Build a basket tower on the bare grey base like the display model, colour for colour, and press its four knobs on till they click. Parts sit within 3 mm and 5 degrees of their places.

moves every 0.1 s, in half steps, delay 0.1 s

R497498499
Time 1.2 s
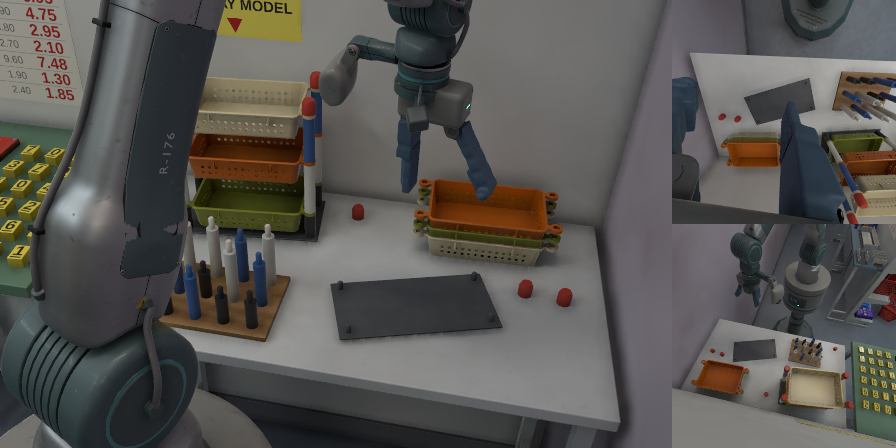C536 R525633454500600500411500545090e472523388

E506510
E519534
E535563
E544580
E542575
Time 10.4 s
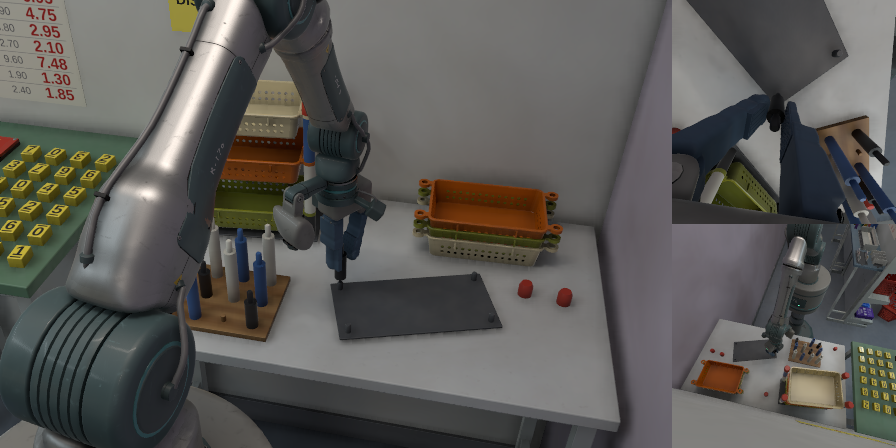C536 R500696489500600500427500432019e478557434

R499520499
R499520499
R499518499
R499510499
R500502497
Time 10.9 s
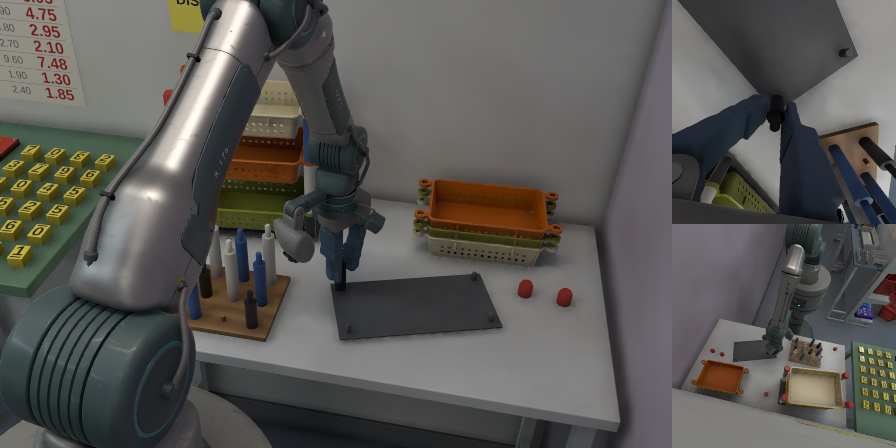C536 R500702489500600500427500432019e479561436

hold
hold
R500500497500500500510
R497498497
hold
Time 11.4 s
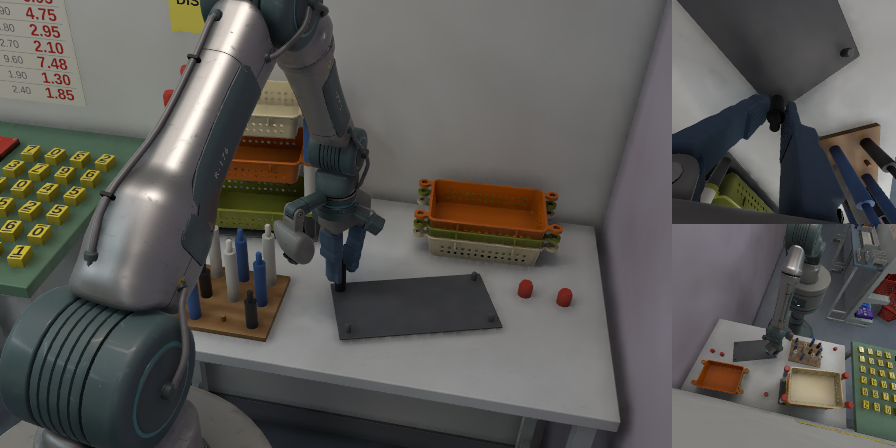C536 R500703489500600500427500432021e479561436

hold
hold
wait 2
R500478497
R498454496500500500504
R496428496
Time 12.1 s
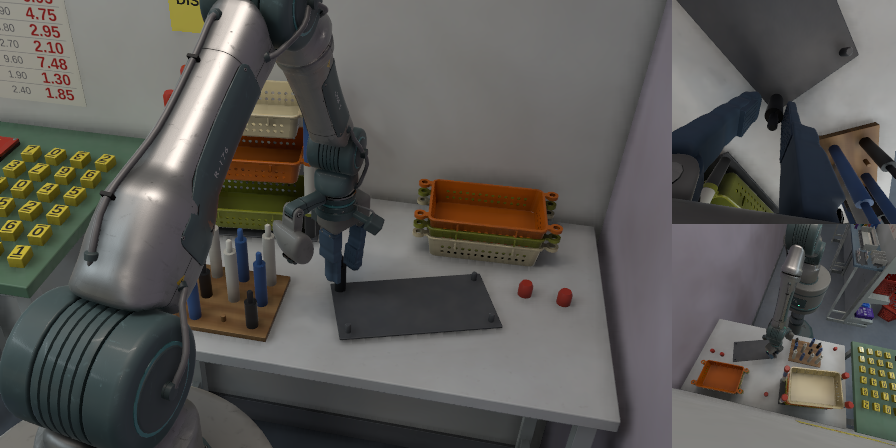C536 R499702489500600500427500432030e479560436

R493416496
R476414497500504500500
R456420495500506500500
R429428493500506500500
R412438492500508500500
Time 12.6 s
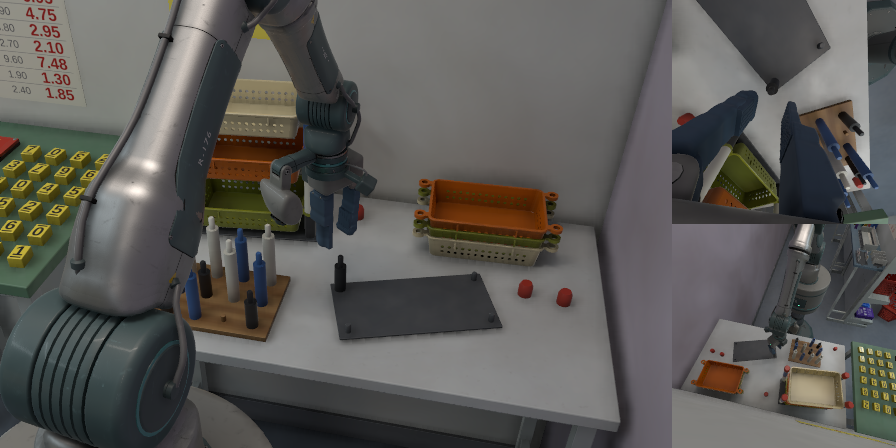C536 R494681488500600500425500434034e472547427

R401450489499508502500
R397460490499508502500
R394470492499508502500
R392478489499508502500
R391486488499508502500
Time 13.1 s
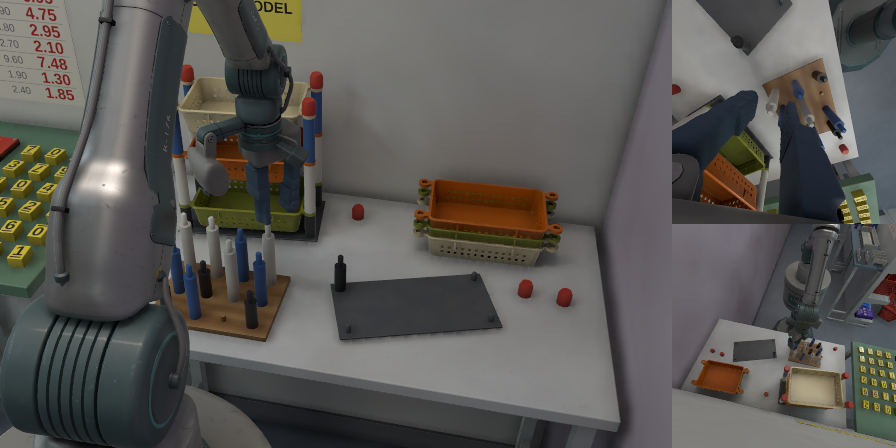C536 R468669486501600500420501440034e457537420

R394496490502508501500
R409510490502508501500
R431522492
R460530495499502502500
R483530496
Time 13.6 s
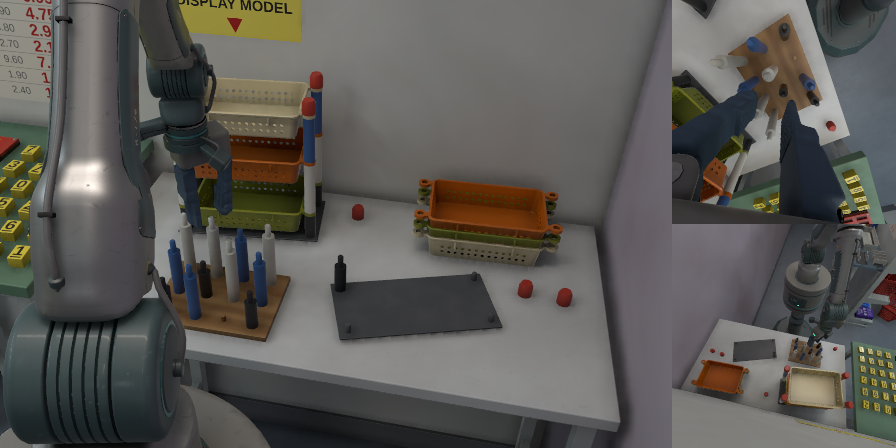C536 R443670484501600500416501445034e445536419

R497518498501502503500
hold
hold
hold
R501526498
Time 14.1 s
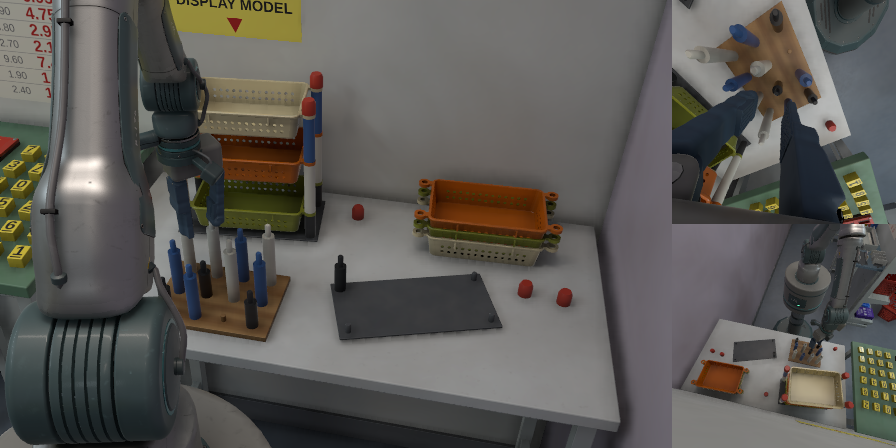C536 R441674484500600500416500446034e444538421

R503558499
R503584499
R501594498
R499586497
R499566497
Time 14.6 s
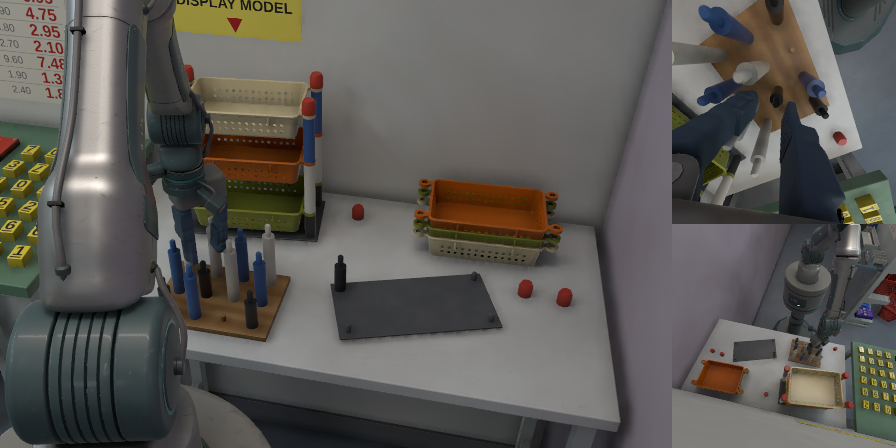C536 R441691484500600499416500446034e444547431

R502538497
R504518498502500501477
R504506498
R503500499
hold
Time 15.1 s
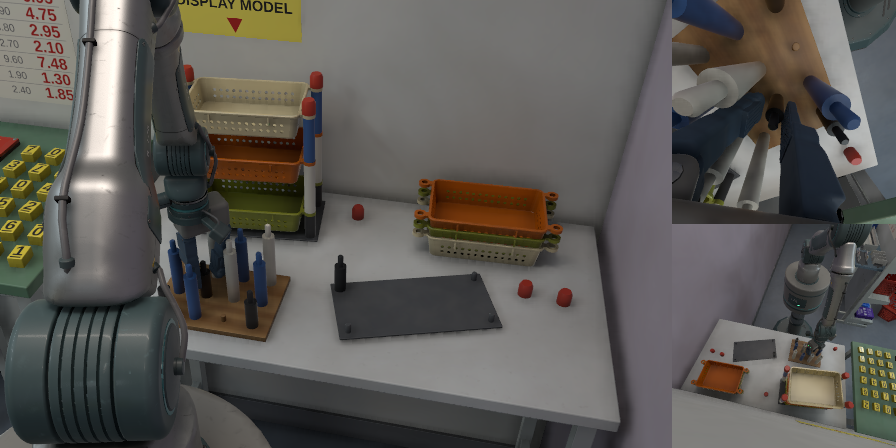C536 R441702484500600500416500446020e444554437

hold
hold
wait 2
R502478497
R502456497
R502430497
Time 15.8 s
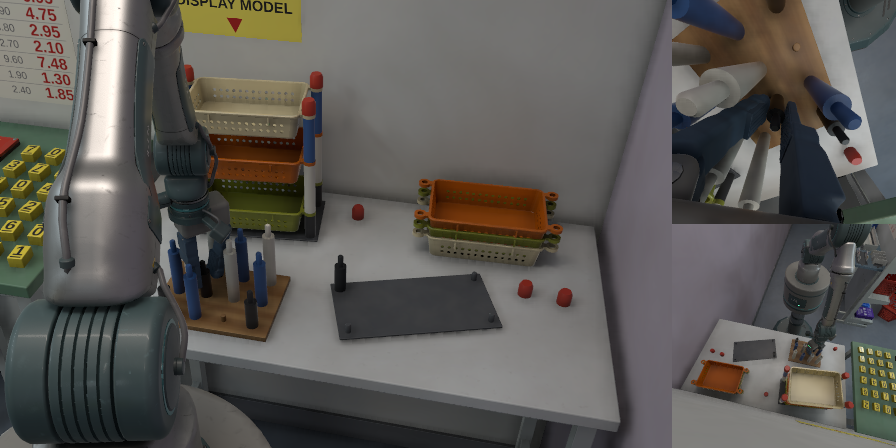C536 R441700484500600500416500446019e444553437

R500412496
R501400491
R505398482
R517410473498500499500
R534428469
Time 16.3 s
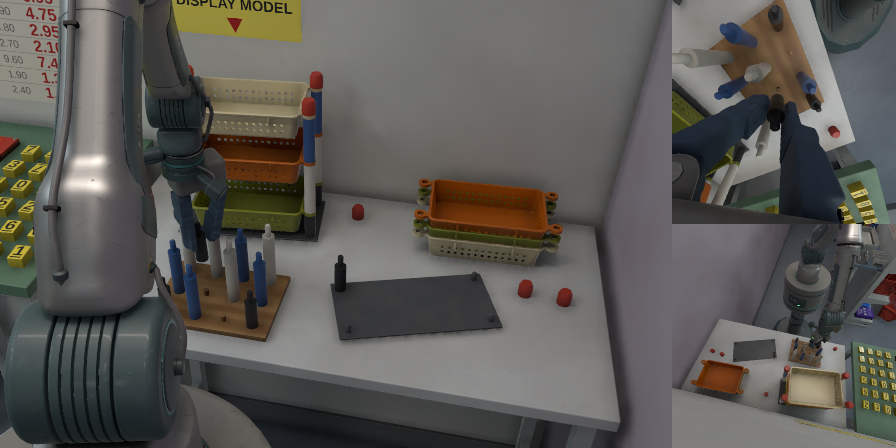C536 R442678482500600501416500446019e445539423

R558448468
R580462471500502500500
R595474473500504500500
R604484478499504497500
R608492482499506497500
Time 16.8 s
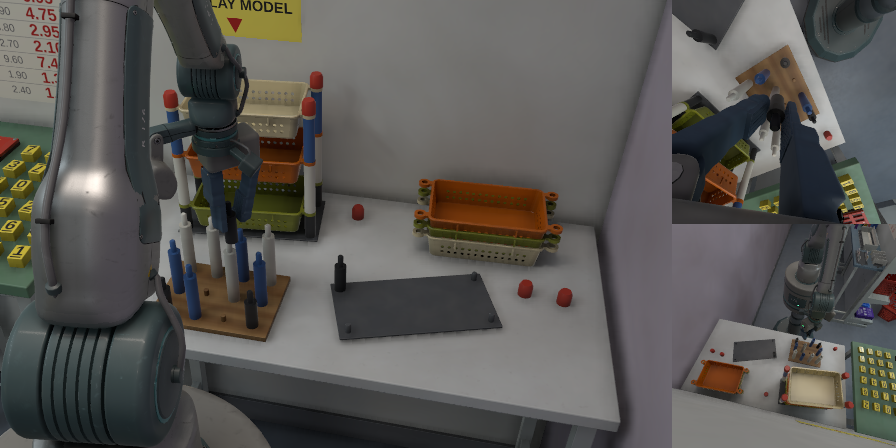C536 R458665475499600500415499447019e453530411

R609498487499506497500
R609502488500506500500
R609506491501506498500
R608508492499506497500
R609508493499506497500
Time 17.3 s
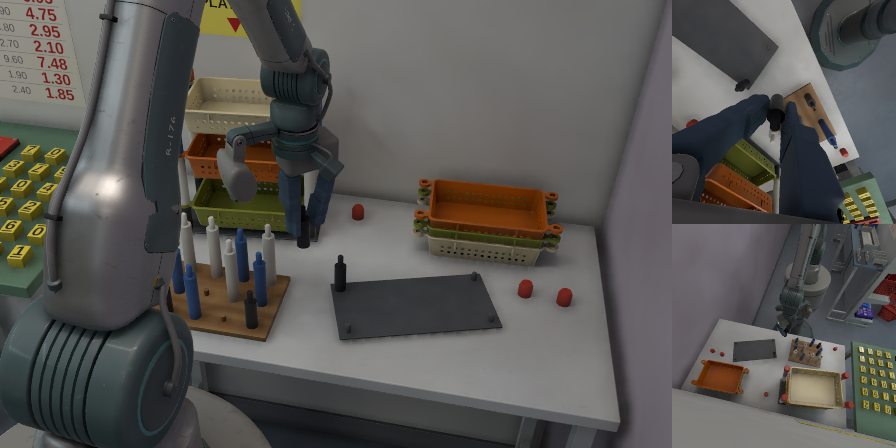C536 R487665472499600500412499452019e466532410

R608512494501506498500
R607512494501506498500
R606514498499506497500
R606518498499506497500
R605520499501506498500
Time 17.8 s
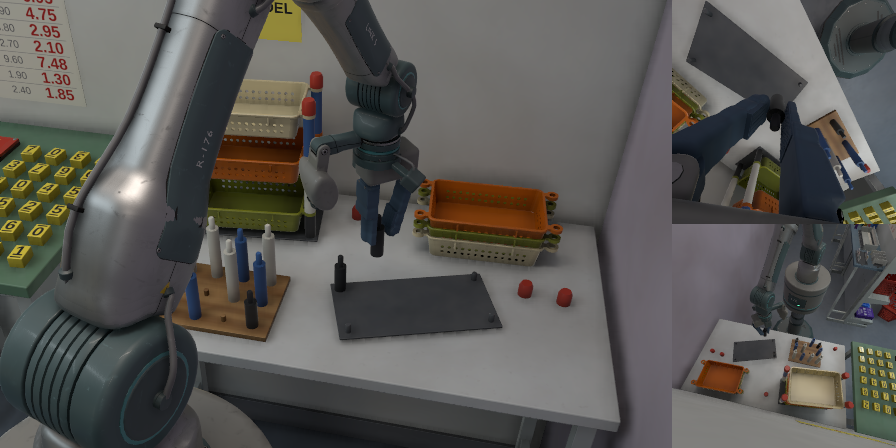C536 R516668471499600500410499457019e481538412

R604522500501506498500
R604526498501504498500
R601530498501504498500
R598536501
R592542502
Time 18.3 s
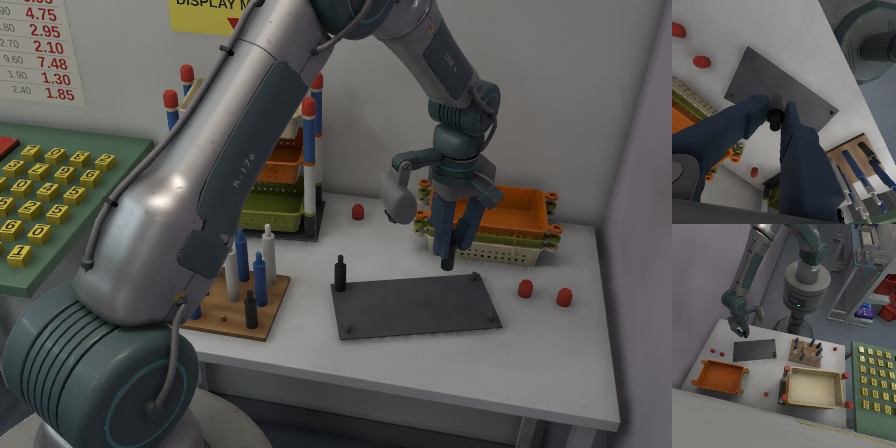C536 R544675471499600500408499461019e497550415

R577550502
R556554500
R530548500
R510538502
R497520501
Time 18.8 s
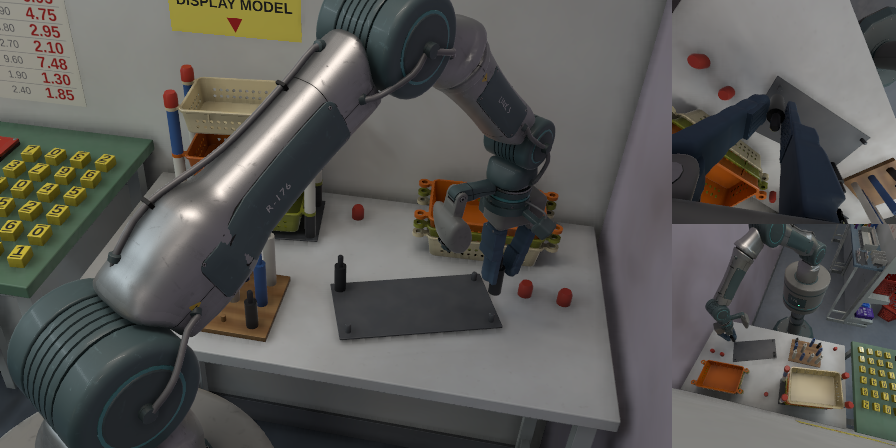C536 R563689472499600500408499461019e510565419

hold
R496498498
hold
hold
hold
hold
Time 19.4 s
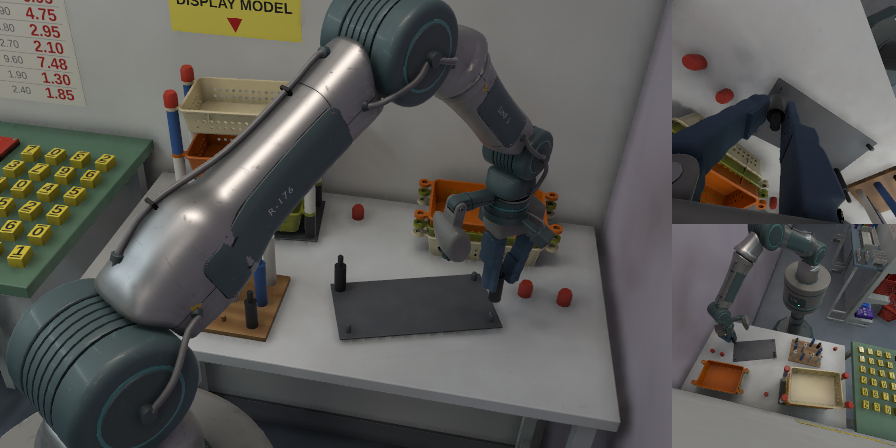C536 R563692472500600500408500461019e511567419

R496496500
hold
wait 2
R498512490
R498528484
R496530488
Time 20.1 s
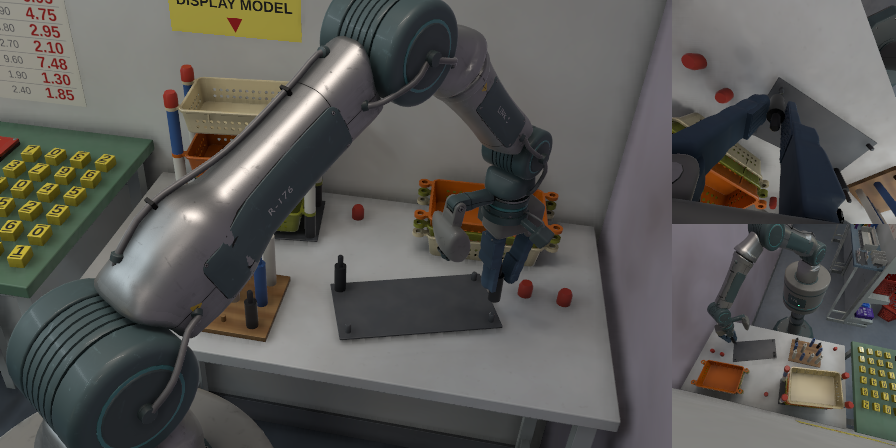C536 R563693472500600500408500461019e511567419

R497520497
R496518498
R498520499
R498520499
R498518499
